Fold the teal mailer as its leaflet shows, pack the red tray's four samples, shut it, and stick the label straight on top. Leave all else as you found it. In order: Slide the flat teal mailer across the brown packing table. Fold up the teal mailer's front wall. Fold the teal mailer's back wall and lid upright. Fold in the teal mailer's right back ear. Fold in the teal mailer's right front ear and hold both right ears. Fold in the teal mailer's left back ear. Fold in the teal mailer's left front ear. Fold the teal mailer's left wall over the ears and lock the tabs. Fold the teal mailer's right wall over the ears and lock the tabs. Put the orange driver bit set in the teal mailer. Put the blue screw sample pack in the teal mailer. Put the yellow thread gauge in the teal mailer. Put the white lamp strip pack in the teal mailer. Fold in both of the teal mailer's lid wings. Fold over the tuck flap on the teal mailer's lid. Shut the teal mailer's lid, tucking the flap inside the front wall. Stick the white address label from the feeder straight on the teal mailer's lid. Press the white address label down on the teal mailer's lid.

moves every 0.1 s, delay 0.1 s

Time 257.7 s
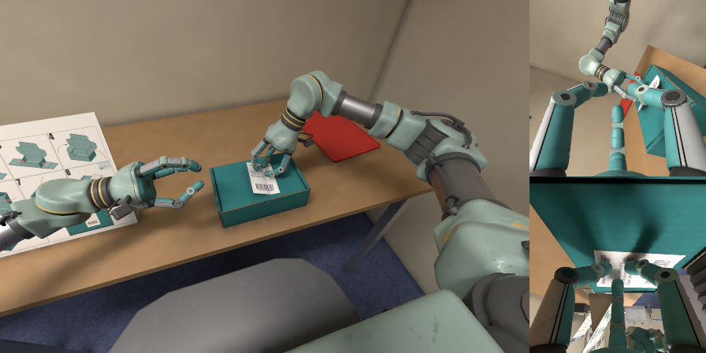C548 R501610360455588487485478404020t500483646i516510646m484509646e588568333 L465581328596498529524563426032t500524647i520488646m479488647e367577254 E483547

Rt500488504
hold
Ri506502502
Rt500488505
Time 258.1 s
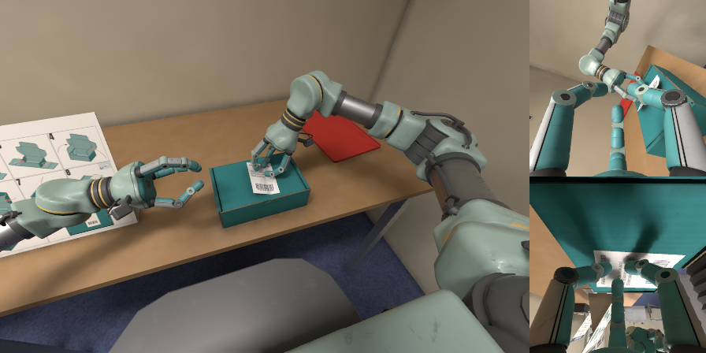C548 R501610360455588487485478404020t500482646i516510646m484509646e588568333 L465581328596498529524563426032t500524647i520488646m479488647e367577254 E483547

hold
Ri506501502
Ri506501502
hold
Rt500487504
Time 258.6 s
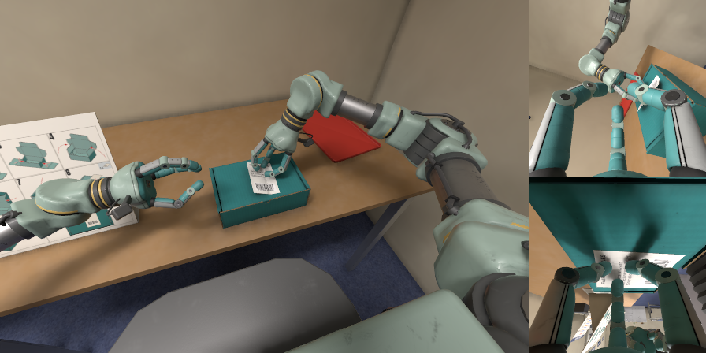C548 R501609360455588487485478404021t500482646i517510647m484509646e588568333 L465581328596498529524563426032t500524647i520488646m479488647e367577254 E483547

hold
R500507499
R500502499i506500502
R500497499
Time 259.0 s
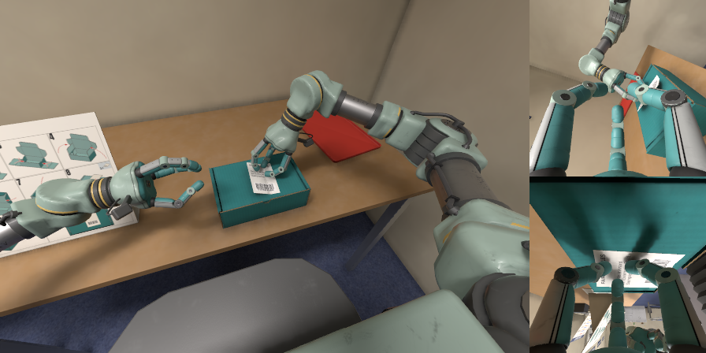C548 R501609360455588487485478404021t500482646i517510647m484509646e588568333 L465581328596498529524563426032t500524647i520488646m479488647e367577254 E483547

R501491499
R503487496i503501501
R512482485t500494502i498500499
R520480474t500504499i495500498
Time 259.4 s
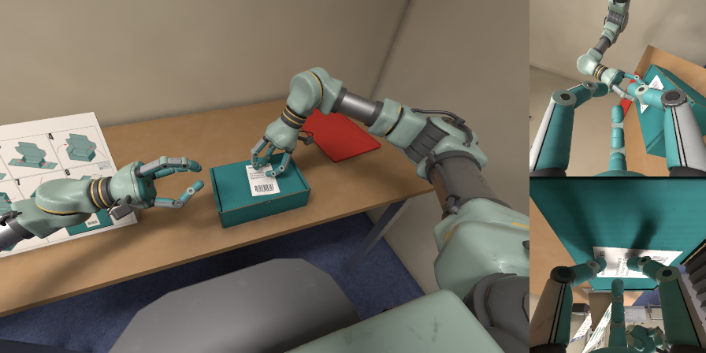C548 R501607359455588486485477404032t500471650i522510648m484509646e589566332 L465582327596498529524563426032t500524647i520488646m479488647e367576253 E483547

R519485476t500509497 L501498498
R512492485t500509497
Rt500506498
hold
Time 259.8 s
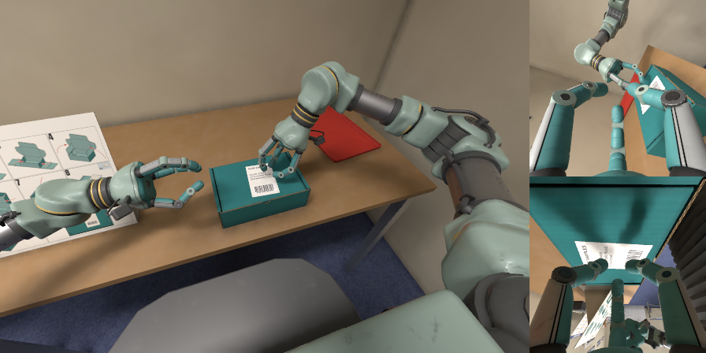C548 R506603352455588486485477404024t500479647i517510647m484509646e594565330 L465581327596498529523563426032t500524647i520488646m479488647e367576254 E483547

hold
Rt500499500m499501500
R498499498500501500500t500498500i502501500m497502500
R495499498t500496500i503502500m496502500
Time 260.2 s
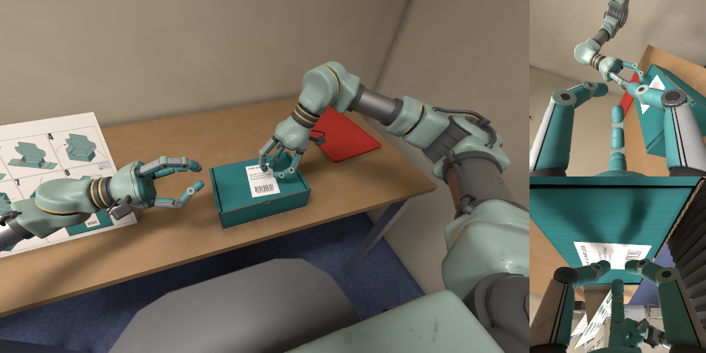C548 R506603352455588486485477404023t500480647i517510647m484509646e595565330 L465581327596498529524563426032t500524647i520488646m479488647e367576253 E483547

R493500499500502500500t500496500i504502500m496502500
R492501499500502500500i503502500m497502500
R492501499500502500500t500496500i504502500m496503500
R492501498500502500500
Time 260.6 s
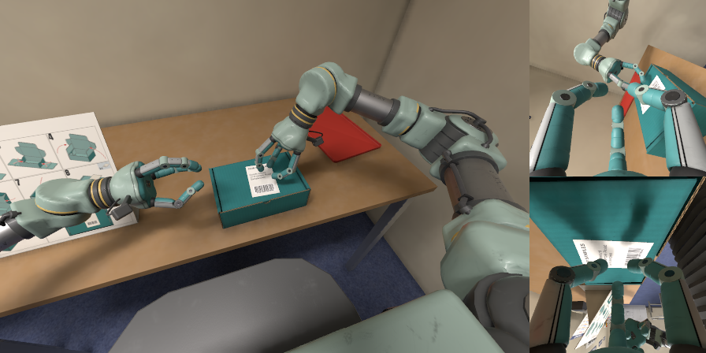C548 R504603352455588486483476404032t500476647i521512647m480512646e593566331 L465581327596498529524563426032t500524647i520488646m479488647e367576253 E483547

R493500498500502500500t500495500i505503500m495503500
R493501499500502500500i503502500
R493501499500502500500t500494500i505503500m495503500
R492501499500502500500t500497500i503502500m497501500
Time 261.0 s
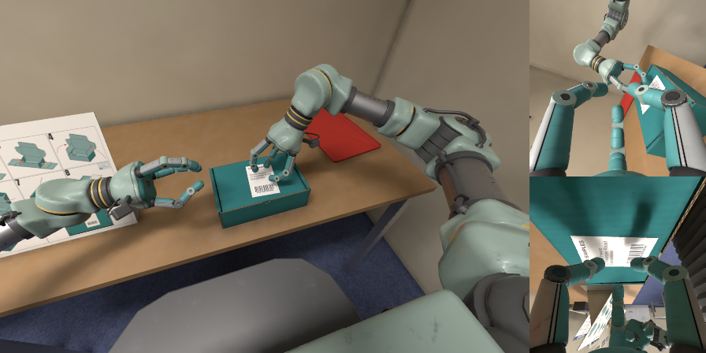C548 R502604352455588487481476405041t500471647i525514647m475515646e591566331 L465581327596498529524563426032t500524647i520488646m479488647e367576253 E483547

R492500499500502500500t500494500i505503500m495503500
R492500499500502500500t500497500m497502500
R493500499500503500500t500494500i506503500m494503500
R493501498t500497500i503502500m497502500
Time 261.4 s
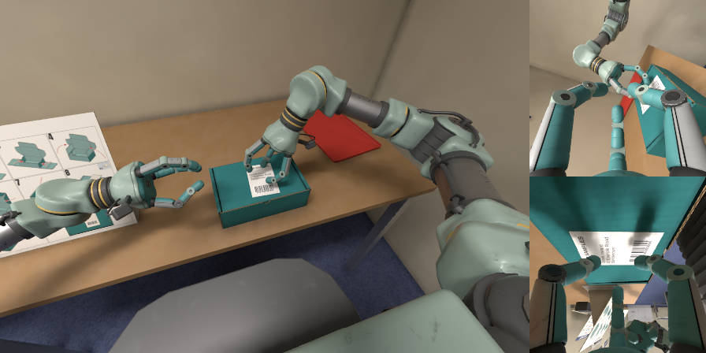C548 R499604352455588488479476405052t500465647i529517647m471517646e589567332 L465581327596498529524563426032t500524647i520488646m479488647e367576253 E483547

R493501498501502500500t500494500i505503500m495503500
R493502499501502500500
R494504499
R496506499
